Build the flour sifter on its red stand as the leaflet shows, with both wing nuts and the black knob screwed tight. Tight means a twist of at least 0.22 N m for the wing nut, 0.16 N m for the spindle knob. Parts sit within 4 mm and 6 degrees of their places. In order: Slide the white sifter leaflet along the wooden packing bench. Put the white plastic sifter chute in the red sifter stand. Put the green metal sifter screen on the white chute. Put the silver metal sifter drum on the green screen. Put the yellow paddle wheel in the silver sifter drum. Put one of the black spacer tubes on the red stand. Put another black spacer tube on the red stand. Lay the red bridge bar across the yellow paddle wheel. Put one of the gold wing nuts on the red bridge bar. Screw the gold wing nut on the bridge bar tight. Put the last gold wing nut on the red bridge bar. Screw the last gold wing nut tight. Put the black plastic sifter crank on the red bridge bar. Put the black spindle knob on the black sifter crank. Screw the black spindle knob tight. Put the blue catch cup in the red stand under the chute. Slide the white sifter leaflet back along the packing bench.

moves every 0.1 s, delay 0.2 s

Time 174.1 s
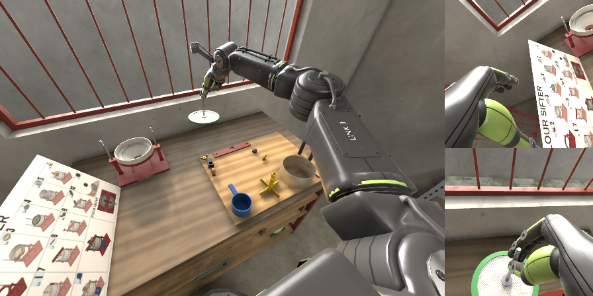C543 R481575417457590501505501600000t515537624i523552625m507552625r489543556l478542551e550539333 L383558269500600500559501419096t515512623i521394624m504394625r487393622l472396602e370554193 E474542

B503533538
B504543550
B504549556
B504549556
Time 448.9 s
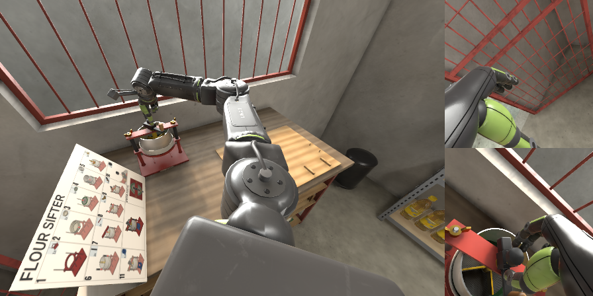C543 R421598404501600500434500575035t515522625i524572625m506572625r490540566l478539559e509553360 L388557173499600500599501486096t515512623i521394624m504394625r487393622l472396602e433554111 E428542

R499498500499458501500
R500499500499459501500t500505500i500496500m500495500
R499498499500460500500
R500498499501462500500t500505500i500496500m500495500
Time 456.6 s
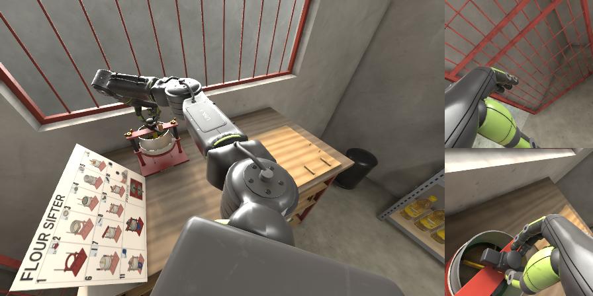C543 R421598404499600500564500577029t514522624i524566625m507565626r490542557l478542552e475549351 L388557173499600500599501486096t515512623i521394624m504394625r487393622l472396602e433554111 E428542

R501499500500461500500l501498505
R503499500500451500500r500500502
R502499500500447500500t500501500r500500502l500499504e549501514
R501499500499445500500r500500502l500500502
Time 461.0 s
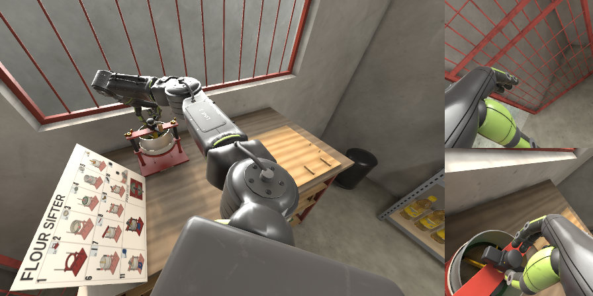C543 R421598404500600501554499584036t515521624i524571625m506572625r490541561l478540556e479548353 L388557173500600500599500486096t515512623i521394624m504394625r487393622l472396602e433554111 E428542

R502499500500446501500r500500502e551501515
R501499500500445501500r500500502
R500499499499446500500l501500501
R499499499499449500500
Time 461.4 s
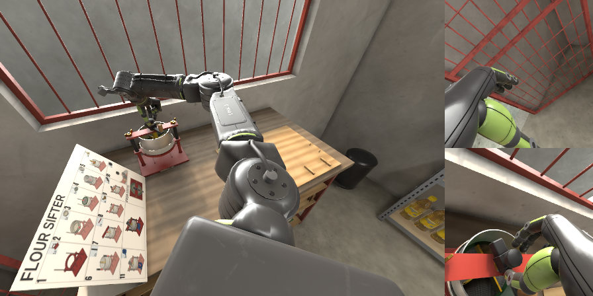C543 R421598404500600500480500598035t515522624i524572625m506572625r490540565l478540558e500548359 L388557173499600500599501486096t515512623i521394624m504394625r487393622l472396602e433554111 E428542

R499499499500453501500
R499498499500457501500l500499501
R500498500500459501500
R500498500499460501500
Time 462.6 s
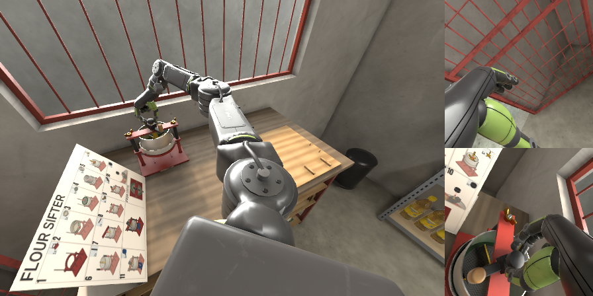C543 R420598404500600500402500480025t515525624i524566625m506564625r490540566l478539560e495553358 L388557173500600500599500486096t515512623i521394624m504394625r487393622l472396602e433554111 E428542

Ri500496500m500500499
Ri500494500m500501499
R502499500500508500500t500501500i499500500m500499500
R502499500500523500500t501509498i499498499m500494499r500500499l500500499
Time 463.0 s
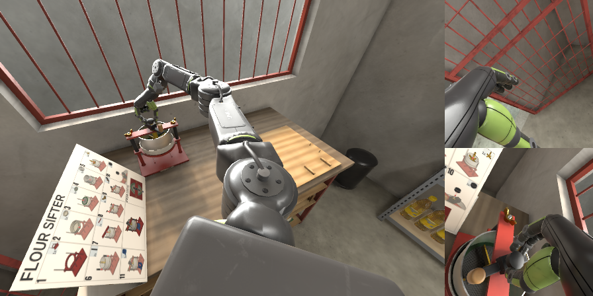C543 R420598404500600500402500480024t515524624i524562626m506564625r490540566l478539560e494553358 L388557173499600500599501486096t515512623i521394624m504394625r487393622l472396602e433554111 E428542

R503499499500534500500t501518496i498494497m499491497r500500497l501500497
R503499498500538500500t502524493i498488496m499488495
R502498498500538500500t503524492i498487495m499487494r500500497l501501497
R500499498501538500500t504524492i498486495m500486494r500500497l501501497e513493499
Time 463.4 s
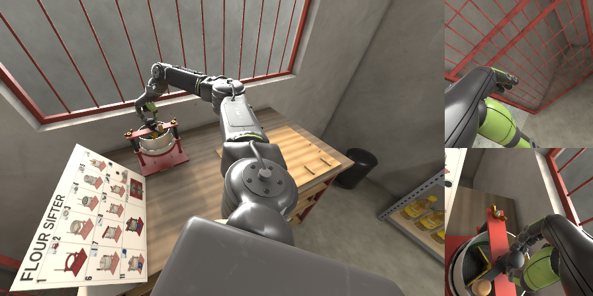C543 R420598404500600500403500523019t514528624i524562625m506562625r490540563l479539557e507552360 L388557173499600500599501486096t515512623i521394624m504394625r487393622l472396602e433554110 E428542

R500500498501537501500
R500502498500537501500r500500497l500500498
R501503499500536500500i498487496l500500498
R500504498500535499500r500501497l500500498
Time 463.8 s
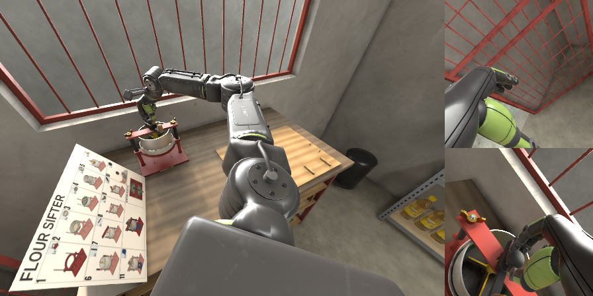C543 R420599404499600501424499565018t514528624i524562625m507561625r490540561l479540554e510551360 L388557173499600500599501486096t515512623i521394624m504394625r487393622l472396602e432554111 E428542

R500504499500535499500
R500504499499535499500e474495497
R501504499499536499500t507525492r499501498l500501499e472493495
R501504499500532499500
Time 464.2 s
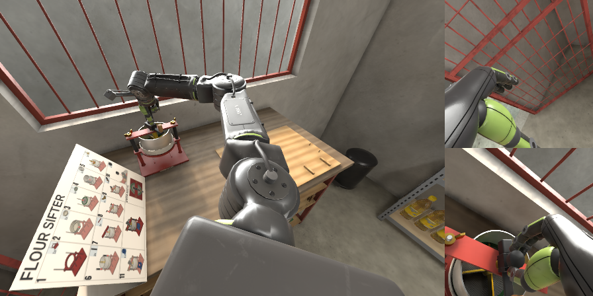C543 R420599404499600501467499594018t512528624i524561625m507561625r490541558l479540552e504550360 L388557173499600500599501486096t515512623i521394624m504394625r487393622l472396602e432554111 E428542

R501504499500519499500t511525492i498490496m498485494r500501499
hold
Rt514525491m498484493r500502499l500501499
hold
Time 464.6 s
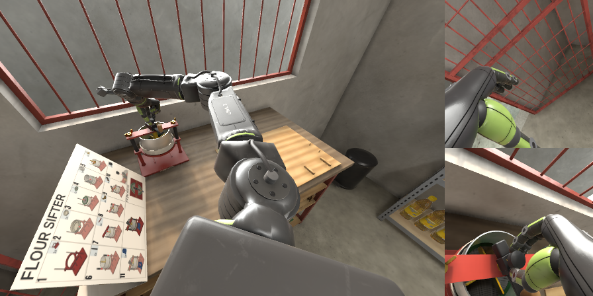C543 R420599404499600501502499600018t508528624i524559625m507562626r490542556l478541551e495547358 L388557173500600500599500486096t515512623i521394624m504394625r487393622l472396602e433554111 E428542

R502504499499505499500
R502503500499518499500t514525492
R502503500499530500500
R502502499499536500500t506525491m500485493
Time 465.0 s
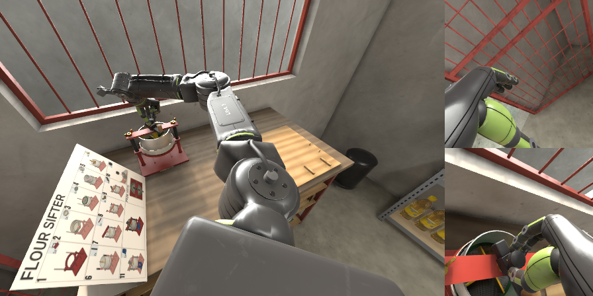C543 R420599404499600501507499600018t514528624i524559624m505562626r490544556l478542550e494547358 L388557173499600500599501486096t515512623i521394624m504394625r487393622l472396602e432554111 E428542

R502502497499533499500
R502502497499519499500t503525492i498493498
hold
R502502499
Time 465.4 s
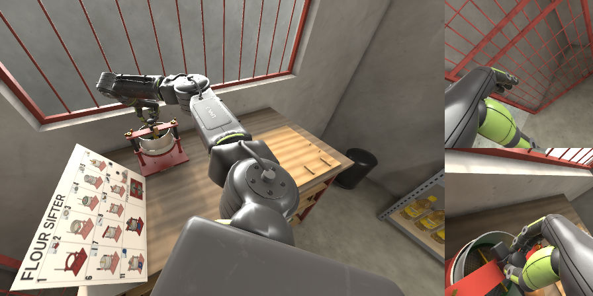C543 R420599404500600501551500586017t519528624i524558624m506561625r490544556l478542550e480548353 L388557173500600500599500486096t515512623i521394624m504394625r487393622l472396602e433554111 E428542

Rt502525492
R502501499t501523492i499494498m499487495
R502498500t501521493i499495498m500488495
R501496500t501520494i499496499
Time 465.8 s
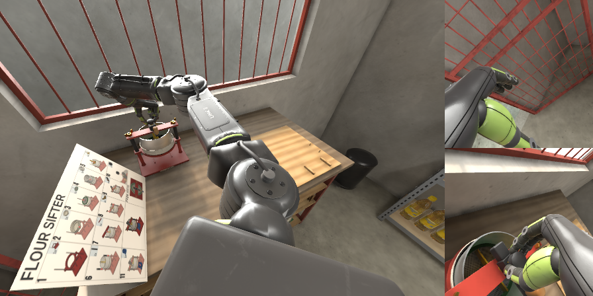C543 R420599404499600501551500586017t518528624i523558624m506561625r490544556l478542550e479548353 L388557173499600500599501486096t515512623i521394624m504394625r487393622l472396602e433554111 E428542

R501496500t500519495
R501496499500501500500t499518495i499496499m499488495
Rt498512496i499498499m499491496
Rt497512496
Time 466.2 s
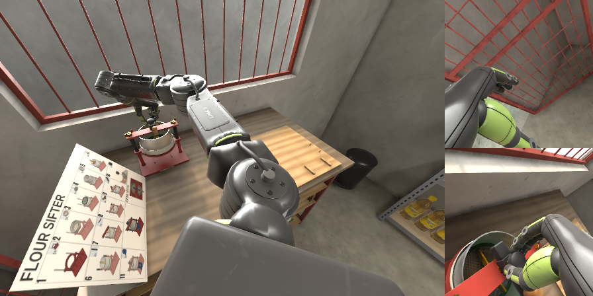C543 R421599404500600500552500585017t519528625i523559625m507562625r490544556l478542550e479548352 L388557173500600500599500486096t515512623i521394624m504394625r487393622l472396602e433554110 E428542

Ri500498499
Rt497512497
hold
hold
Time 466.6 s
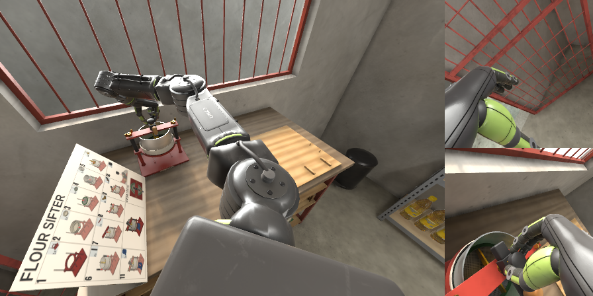C543 R421599404500600500553500585018t518527624i524559625m506562625r490544556l478542550e479548352 L388557173499600500599501486096t515512623i521394624m504394625r487393622l472396602e433554110 E428542

R501495498t497512497i499499500
hold
R501495498
Rt497514496i500498499m500490496
Rt496513496
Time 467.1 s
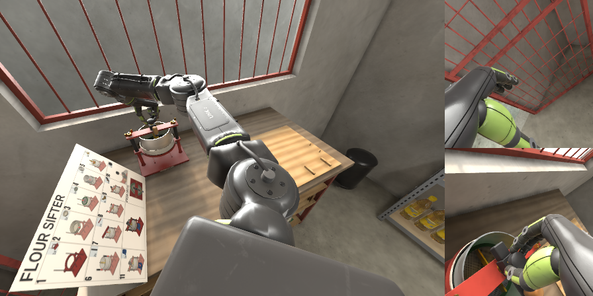C543 R421599404500600500553500585018t517527624i524559625m506562626r490544556l478542550e479548352 L389557173499600500599501486096t515512623i521394624m504394625r487393622l472396602e433554110 E428542

Rt497515495m500489495
Rt497517495i499497499m499488495
hold
R501495498500501501500t496517495
R501495498i500497499m500488494
R501495498500501500500
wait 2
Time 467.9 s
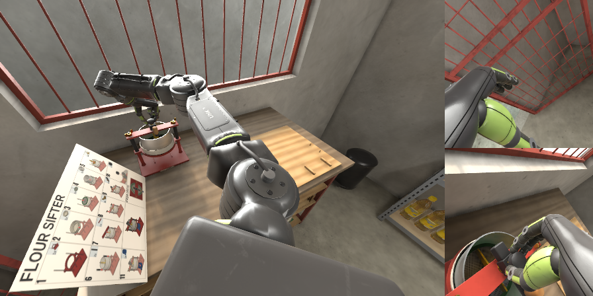C543 R421598404500600500554500584018t516528624i523559625m506562626r490544556l478542550e478548352 L389557173499600500599501486096t515512623i521394624m504394625r487393622l472396602e433554110 E428542

R501495498500501500500
R501495499500503500500
R501495499500503501500
R501495498500503501500
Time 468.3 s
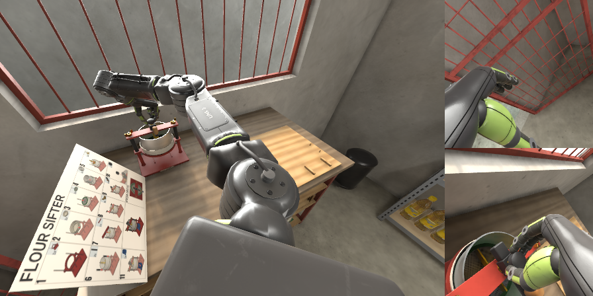C543 R420599404500600500555499584018t516528624i524559624m506562626r490544556l478542550e477548351 L389557173499600500599501486096t515512623i521394624m504394625r487393622l472396602e433554110 E428542

hold
Rt497516495i500499500m499487494
hold
hold
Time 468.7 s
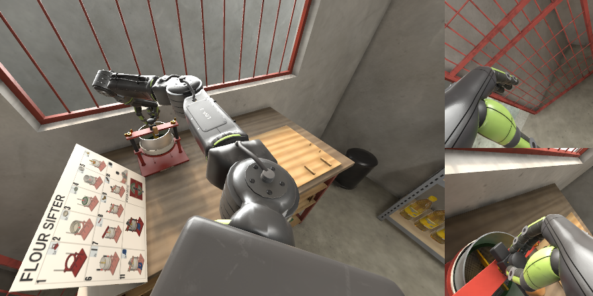C543 R420598404500600500558500581018t515528624i524559625m506562626r490544556l478542550e477548351 L389557173499600500599501486096t515512623i521394624m504394625r487393622l472396602e433554110 E428542

R501495498500501500500
R501495498500502500500
R501495498500503500500
R501495497500503500500
hold
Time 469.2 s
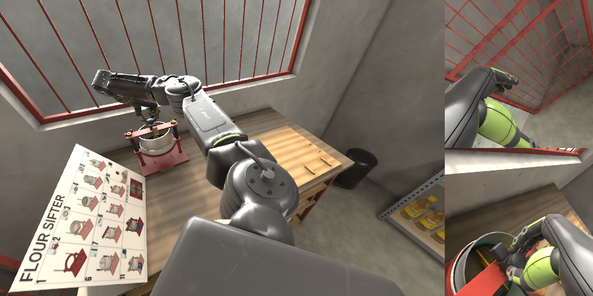C543 R420598404500600500559500581018t514528624i524559625m505563626r490544556l478542550e476548350 L389557173499600500599501486096t515512623i521394624m504394625r487393622l472396602e433554110 E428542

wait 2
Rt499508498m500493497
Rt499500500i500499500m500499500
Rt500498500i500502500m500502500
R501495498t500496500i500505500m500504500
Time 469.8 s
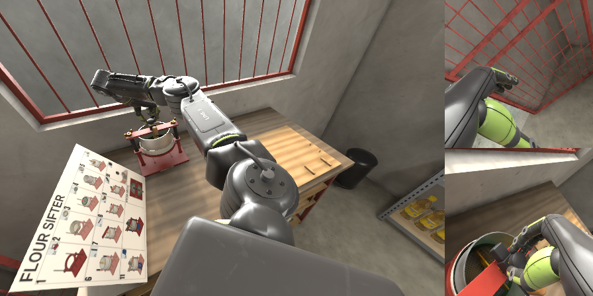C543 R420598404500600501561499579019t514527624i524559625m505563626r490544556l478542550e475548350 L389557173499600500599501486096t515512623i521394624m504394625r487393622l472396602e433554110 E428542

Rt501493499i500512500m500509499r500499502l500499501
Ri500511501m500509499r500496504l501498505
Rt501498500m501505499r500499505l500499504
Rr500499503l501498504
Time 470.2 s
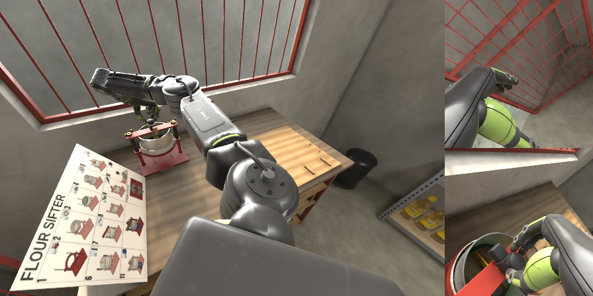C543 R420597404500600501561500579033t514521624i524567625m505570626r490543557l478541551e474548350 L388557173499600500599501486096t515512623i521394624m504394625r487393622l472396602e433554111 E428542

R501498500m501499500r500501504l500499504
R501494499m500499500l501499504
R503490498500498500500r500501503l500501503e502493501
R505487497500495500500r500500502l500500502e510491504
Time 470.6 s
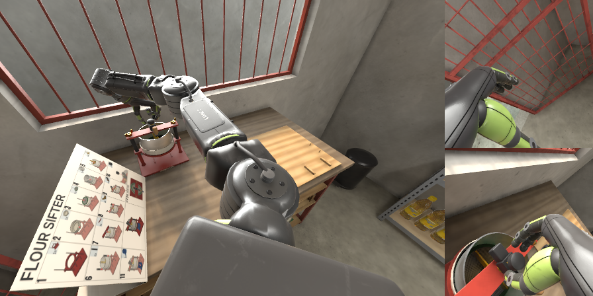C543 R420597404500600500561500579037t515521624i524572626m506573625r490541561l478539556e474548350 L388557173500600500599500486096t515512623i521394624m504394625r487393622l472396602e433554111 E428542

R509488495500487500500l500500501e524493511
R515493492500477500500r500499501e543495517
R520498489500469501500r500499501
R524500486499463500500
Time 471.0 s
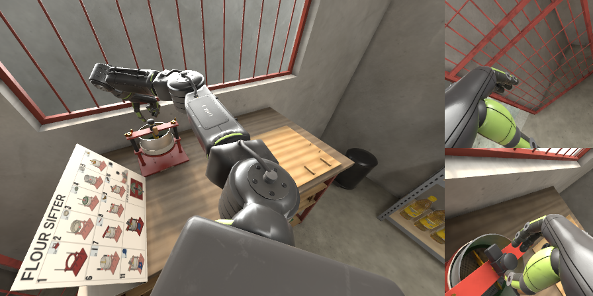C543 R422593403500600500553499585037t515521624i524572626m506573625r490542565l478539559e480545353 L388557173500600500599500486096t515512623i521394624m504394625r487393622l472396602e433554111 E428542

R525499484499458500500r500499501
R525499484499456500500
R524500484500457500500
R519502487500466500500
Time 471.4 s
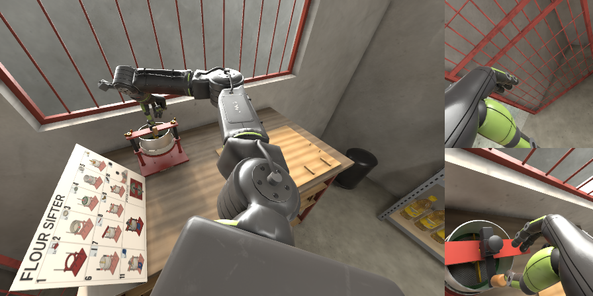C543 R432593397500600500494500600037t515521624i524572626m506573625r490540566l478539559e513548360 L388557173499600500599501486096t515512623i521394624m504394625r487393622l472396602e433554111 E428542

R514506490500476500500
R507510494499486500500
R503513498
R501512499
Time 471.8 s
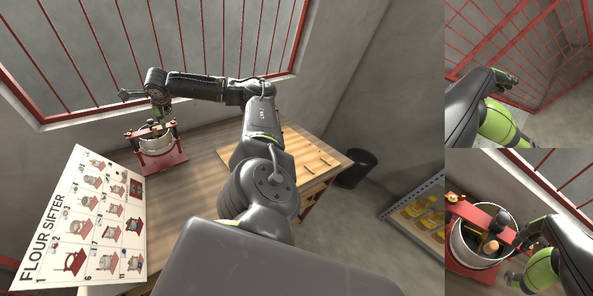C543 R439595392500600501451499587037t515521624i524572626m506573625r490540566l478539559e527553358 L388557173499600500599501486096t515512623i521394624m504394625r487393622l472396602e432554111 E428542

R500508499
R498503496
R497500493
R497499493
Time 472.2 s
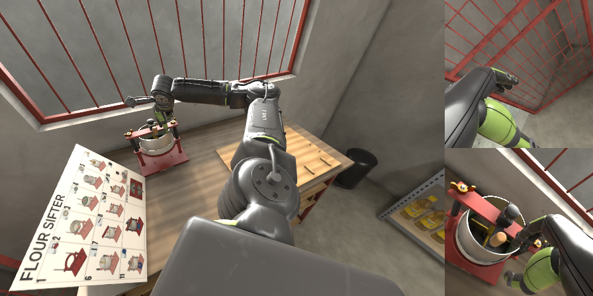C543 R439600392500600500449500586037t515521624i524572626m506573625r490540566l478539559e527554358 L388557173500600500599500486096t515512623i521394624m504394625r487393622l472396602e432554111 E428542

hold
R500499498
hold
R500498498
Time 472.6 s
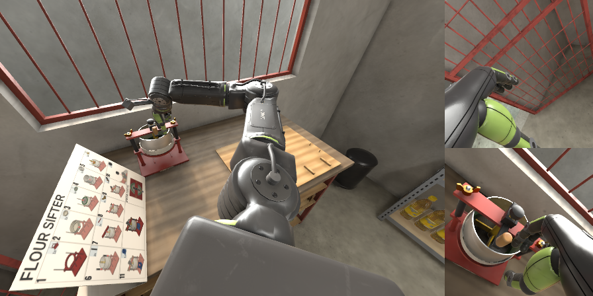C543 R437600390500600500449500586037t515521624i524572626m506573625r490540566l478539559e526553359 L388557173499600500599501486096t515512623i521394624m504394625r487393622l472396602e432554111 E428542

hold
R502495500
R504490502
R503483502
R502479501
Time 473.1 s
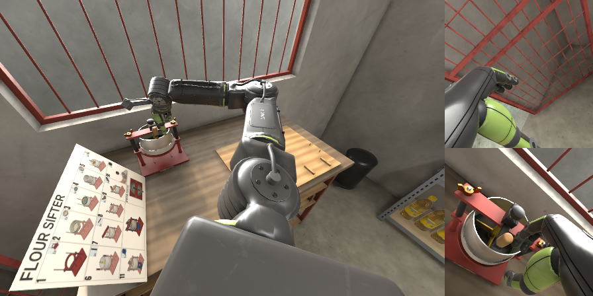C543 R438599390500600500449500586037t515521624i524572626m506573625r490540566l478539559e527553359 L388557173499600500599501486096t515512623i521394624m504394625r487393622l472396602e432554111 E428542

R501479500
R501482499
R501489499
hold
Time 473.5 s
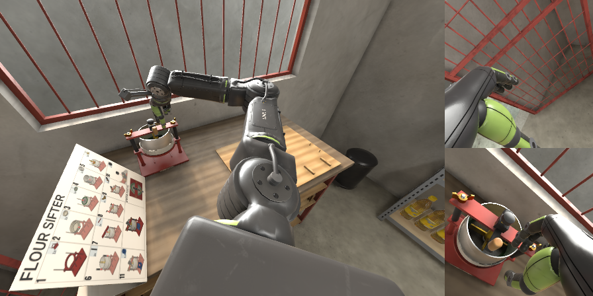C543 R438591391500600500449500586037t515521624i524572626m506573625r490540566l478539559e526552359 L388557173499600500599501486096t515512623i521394624m504394625r487393622l472396602e432554111 E428542

hold
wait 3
R501500500
R501501500
hold
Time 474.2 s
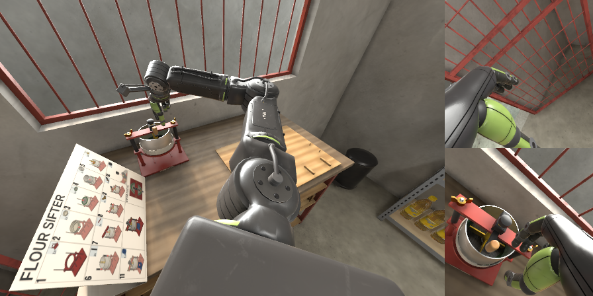C543 R438589391500600500449500586037t515521624i524572626m506573625r490540566l478539559e526552359 L388557173499600500599501486096t515512623i521394624m504394625r487393622l472396602e432554111 E428542

hold
hold
R502503501
R502509502
R502513502
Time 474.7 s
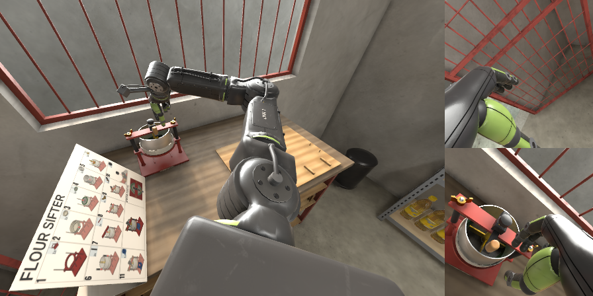C543 R438590391500600500449500586037t515521624i524572626m506573625r490540566l478539559e526552359 L388557173499600500599501486096t515512623i521394624m504394625r487393622l472396602e432554111 E428542

R502515502
R502514501
R501513499
R501510499
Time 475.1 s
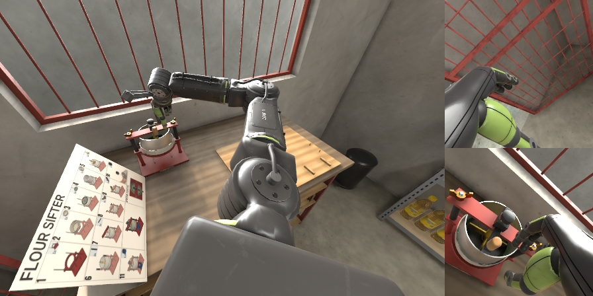C543 R439596392500600500449500586037t515521624i524572626m506573625r490540566l478539559e527553358 L388557173499600500599501486096t515512623i521394624m504394625r487393622l472396602e432554111 E428542

R501506498
R499502495
R496500493
R496499494
